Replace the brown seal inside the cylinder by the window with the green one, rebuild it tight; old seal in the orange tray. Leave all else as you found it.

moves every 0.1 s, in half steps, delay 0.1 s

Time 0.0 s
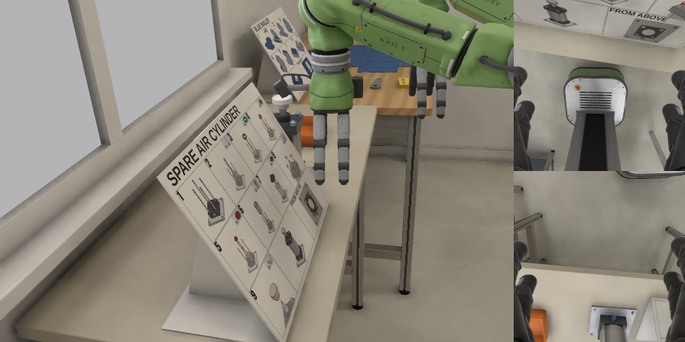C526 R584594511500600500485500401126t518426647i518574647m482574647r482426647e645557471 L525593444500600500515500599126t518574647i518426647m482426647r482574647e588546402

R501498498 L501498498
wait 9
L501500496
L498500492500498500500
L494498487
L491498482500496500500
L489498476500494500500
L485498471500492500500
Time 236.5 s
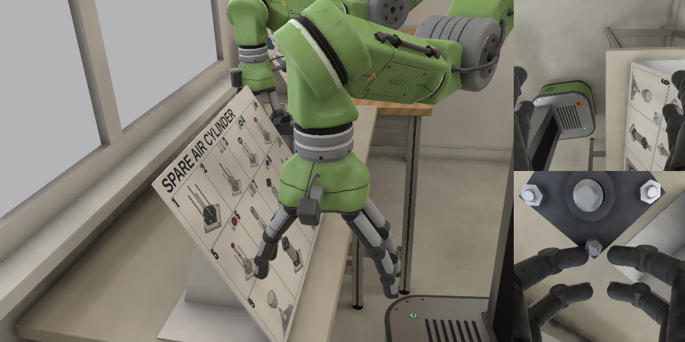C526 R495601507500600501548501413015t518484632i518514631m482514631r482486630e567549538 L514594370500600500405500532126t518574647i518426647m482426647r482574647e567547425

R471498506
R448502479
R463500465
R489500470
R535500498
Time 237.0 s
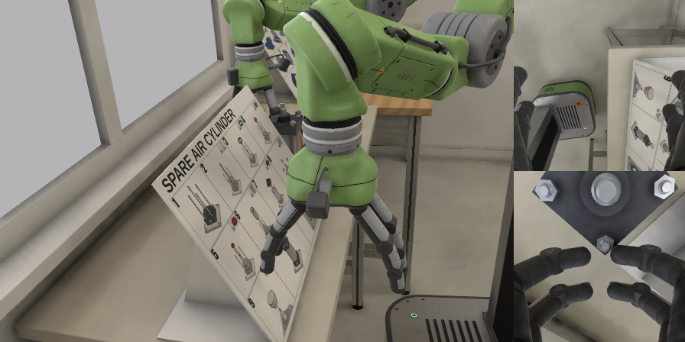C526 R491601506500600501548500413014t518486631i518516631m482514631r482486630e561545536 L515593370500600500405500532126t518574647i518426647m482426647r482574647e567547425

R557496525
R544496537
R513500532
R468496505
R448500477
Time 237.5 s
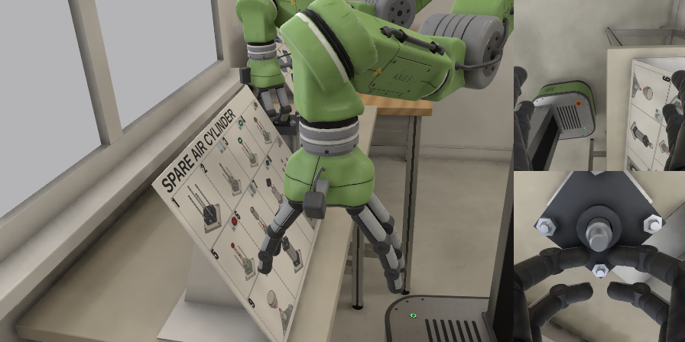C526 R498601510499600500548500413012t518486631i518514631m482514631r482486630e568551540 L515593370500600500405500532126t518574647i518426647m482426647r482574647e567547425

R463500465
R487500470
R533502499
R557496525
R547496532
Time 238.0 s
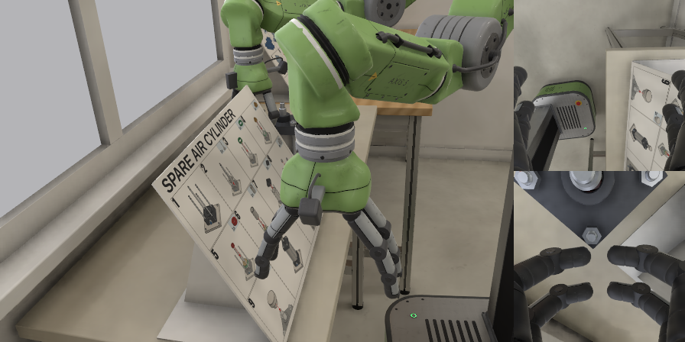C526 R493602505500600501548501413012t518486631i518514631m482514631r482486630e564547536 L513594370500600500405500532126t518574647i518426647m482426647r482574647e567547425

R527500523
R503496512
hold
hold
hold
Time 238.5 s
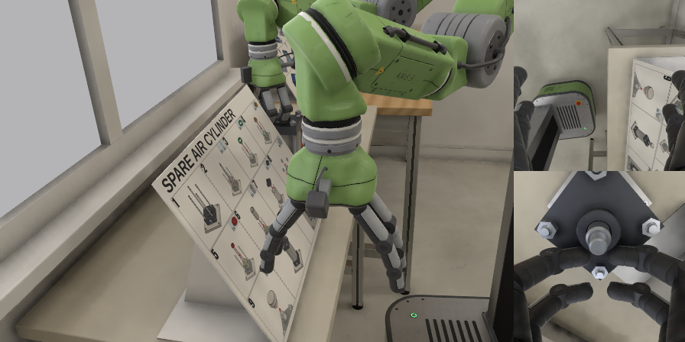C526 R498601510500600500548500413012t518486631i518514631m482514631r482486630e568550539 L515593370500600500405500532126t518574647i518426647m482426647r482574647e567547425

hold
hold
R507496504
R507496502
hold
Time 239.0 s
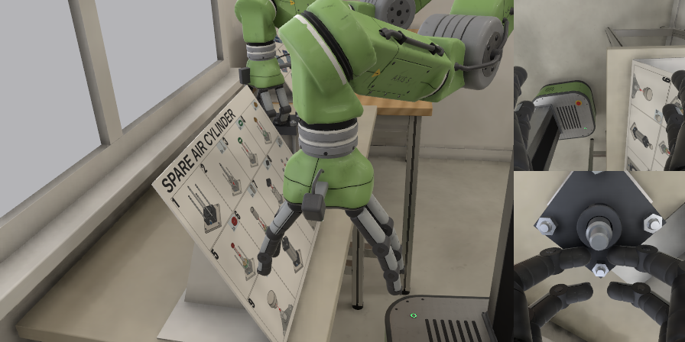C526 R498601510500600500548500413012t518486631i518514631m482514631r482486630e569551539 L515593370500600500405500532126t518574647i518426647m482426647r482574647e567547425

R502498501
hold
hold
R505474503
R507450504
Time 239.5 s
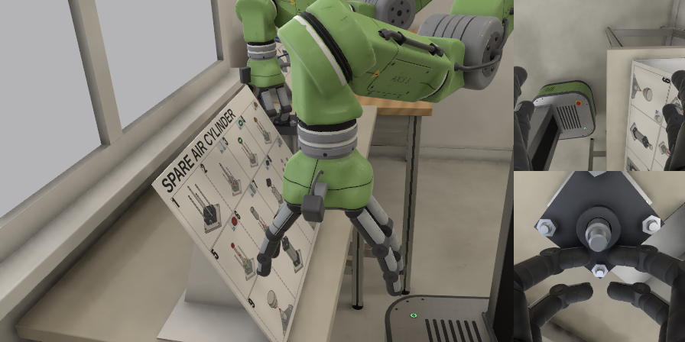C526 R498601510500600500548500413012t518486631i518514631m482514631r482486630e569551540 L514593370500600500405500532126t518574647i518426647m482426647r482574647e567547425

R524432512
R547434526
R569450538
R580476546
R569520538
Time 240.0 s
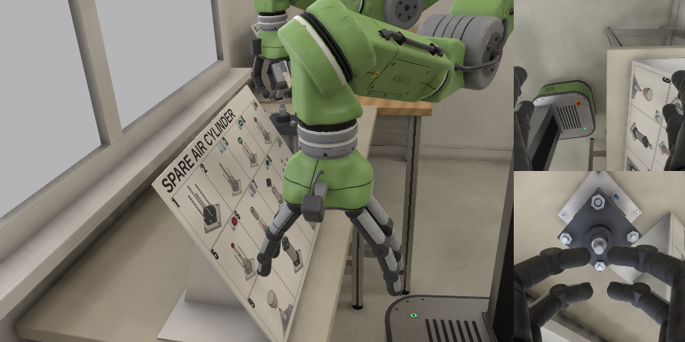C526 R506587514499600500548500412012t518486631i518514631m482514631r482486630e575549543 L514593370500600500405500532126t518574647i518426647m482426647r482574647e567547425

R548554528
R525568514
R509560504
R507536494
R514512492
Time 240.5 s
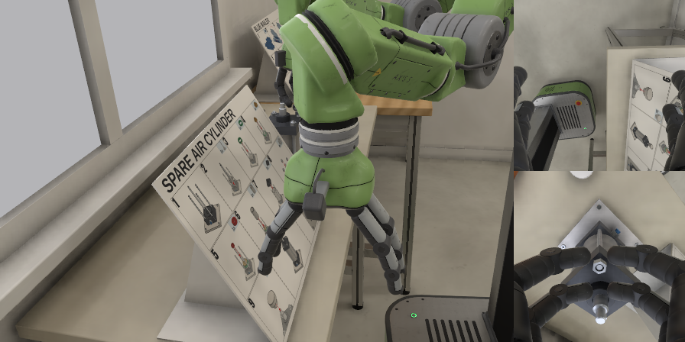C526 R517598520500600500548500413012t518486631i518514631m482514631r482486630e586557547 L515593370500600500405500532126t518574647i518426647m482426647r482574647e567547425

R535498507
R551498525
R540504538
R510500535
R472498510
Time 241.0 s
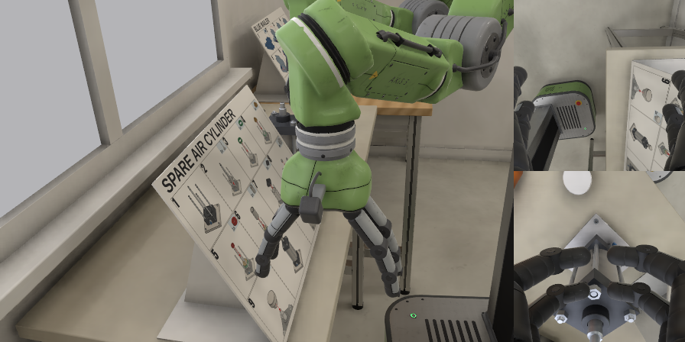C526 R523600522500600500548500413012t518486631i518514631m482514631r482484631e593559550 L514593370500600500405500532126t518574647i518426647m482426647r482574647e567547425

R451500483
R465500466
R491500467
R531502493
R552498523
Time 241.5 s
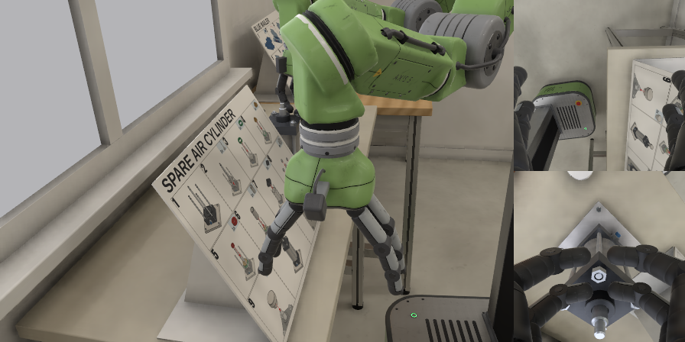C526 R517600519500600501549500413012t518486631i518514631m482515631r482486630e586558547 L514593370500600500405500532126t518574647i518426647m482426647r482574647e567547425

R540498538r500501500
R512498534r500504498
R471498508
R451500481
R467502466
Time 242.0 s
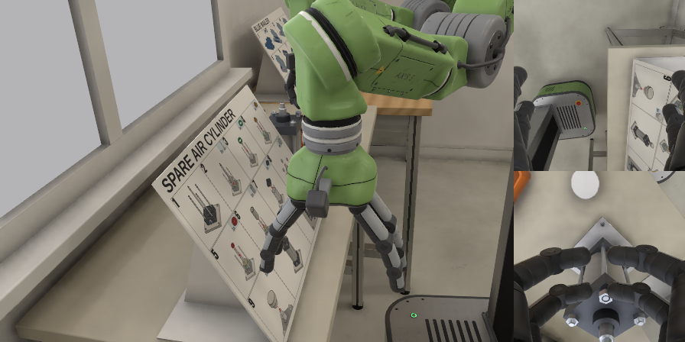C526 R521600524500600500548500412012t518486630i518514631m482514631r482486630e590559550 L515593371500600500405500532126t518574647i518426647m482426647r482574647e567547425

R496502470
R534500496
R554498522r500500501
R540498537
R509498533r500504499
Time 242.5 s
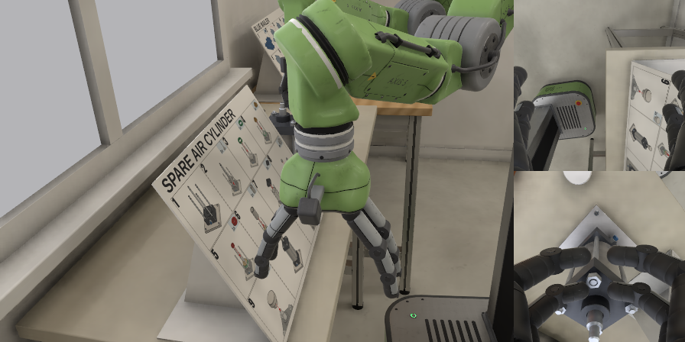C526 R521600521500600501548501413012t518486630i518514631m482515631r482482632e591559549 L514594370500600500405500532126t518574647i518426647m482426647r482574647e567547425

R471498508t500499500
R449502483
R459502480
hold
hold
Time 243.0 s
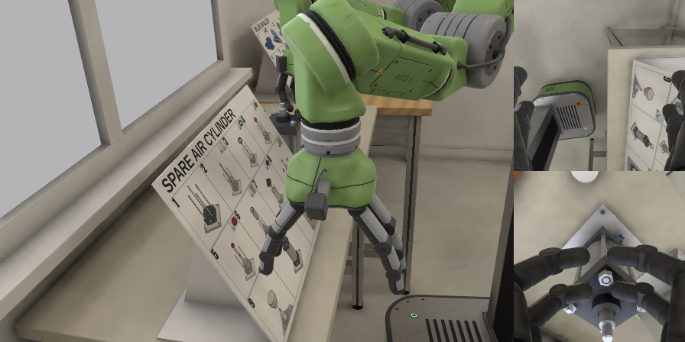C526 R516600522500600501549500413013t518485631i518514631m482516631r482486631e586558548 L515593370500600500405500532126t518574647i518426647m482426647r482574647e567547425

hold
hold
R504498501
R504498493
R510500478
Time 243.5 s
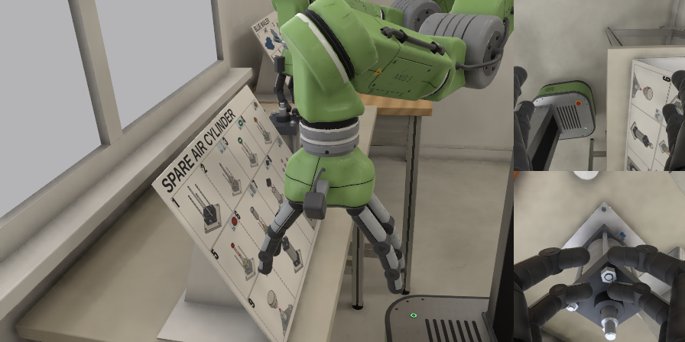C526 R516600522500600500548500412013t518485631i518514631m482514631r482486631e586558548 L515593370500600500405500532126t518574647i518426647m482426647r482574647e567547425

R527498484
R546498510
R544498531
R526502538
R488498522
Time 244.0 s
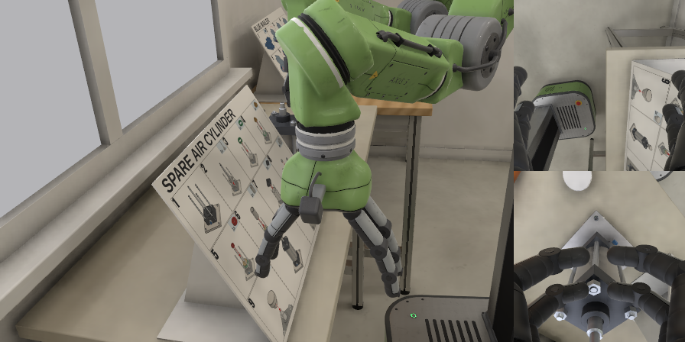C526 R522600522500600500548501413013t518485631i518514631m482514631r482484631e592560550 L514594370500600500405500532126t518574647i518426647m482426647r482574647e567547425

R457500494
R457500473
R478498467
R518502482
R548500509
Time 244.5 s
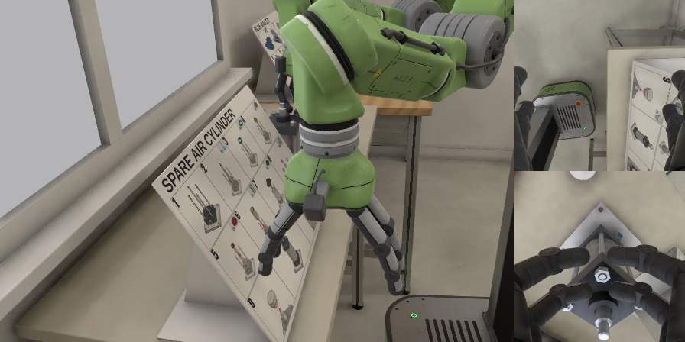C526 R517600520500600501549500413013t518485631i518514631m482515631r482486631e586558547 L514593370500600500405500532126t518574647i518426647m482426647r482574647e567547425

R548496530
R529500537
R488498522
R457500494
R455500473
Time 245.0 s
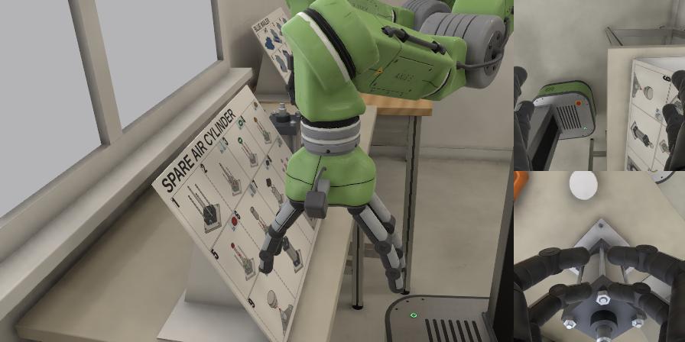C526 R523600525500600500548500413013t518485631i518514631m482514631r482485631e591560550 L515593370500600500405500532126t518574647i518426647m482426647r482574647e567547425

R478498467
R518500482
R551498510
R551498531
R530502539
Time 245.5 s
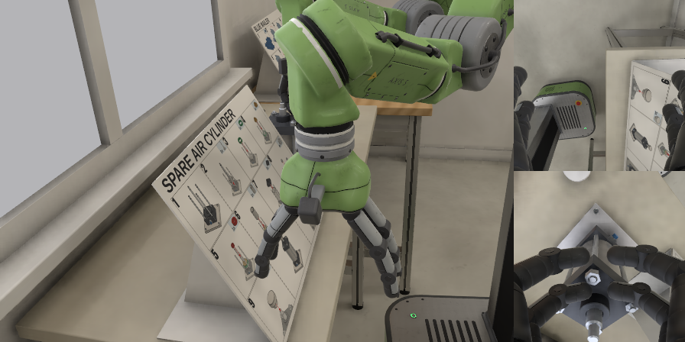C526 R519600520499600501549501413013t518485631i518514631m482515631r482482632e589559548 L514594370500600500405500532126t518574647i518426647m482426647r482574647e567547425

R488498522
R455500494
R454502471
R471496463
R512504478
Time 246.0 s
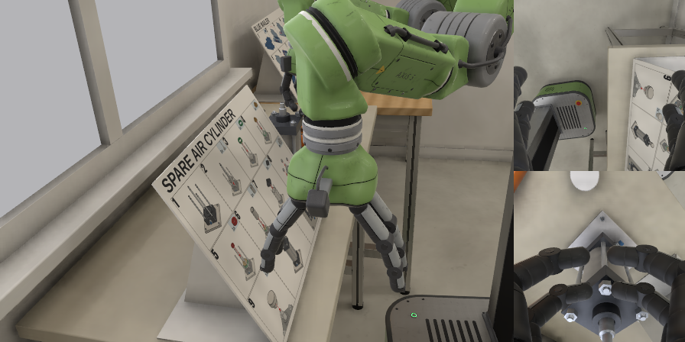C526 R518600522500600500549500413013t518485631i518514631m482517631r482486631e587559548 L515593370500600500405500532126t518574647i518426647m482426647r482574647e567547425

R544498508
R549496532
R530500539
R490500524
R457500494
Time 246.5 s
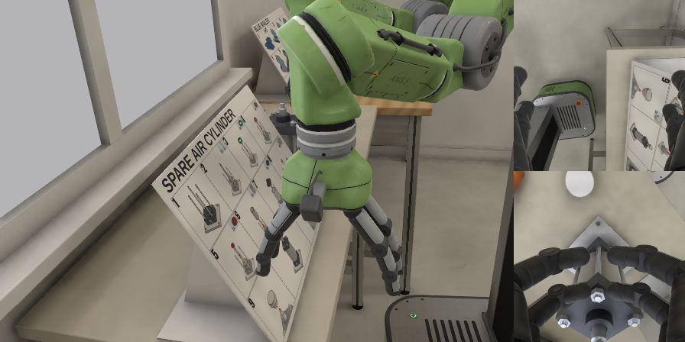C526 R523600524500600500548500412013t518485631i518514631m482514631r482485631e593560550 L515593370500600500405500532126t518574647i518426647m482426647r482574647e567547425

R454500471
R473496464
R515504481
R548498509
R551496531
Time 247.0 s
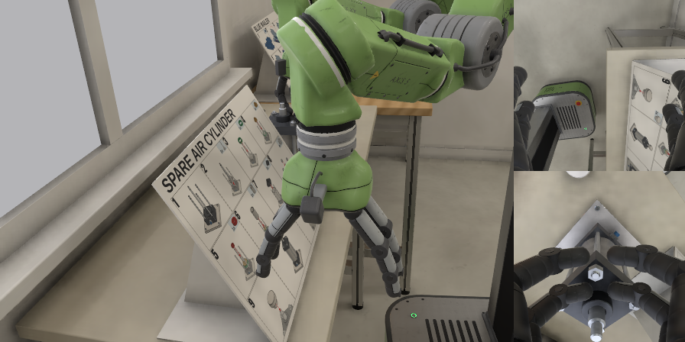C526 R517601519501600501549500413013t518485631i518514631m482515631r482486631e587559547 L514594370500600500405500532126t518574647i518426647m482426647r482574647e567547425

R530500539
R488500522
R455500494
R451502474
R470498475
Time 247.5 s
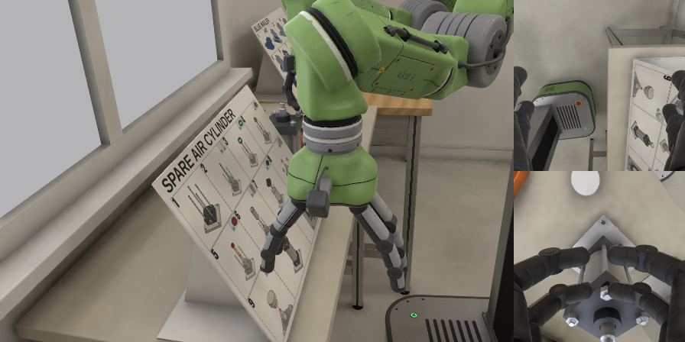C526 R521601524501600500549500413013t518485631i518514631m482518632r482486631e589560549 L515593370500600500405500532126t518574647i518426647m482426647r482574647e567547425

R496502487m500496498
R508498498m500499499
hold
R507496502
Rm500500501
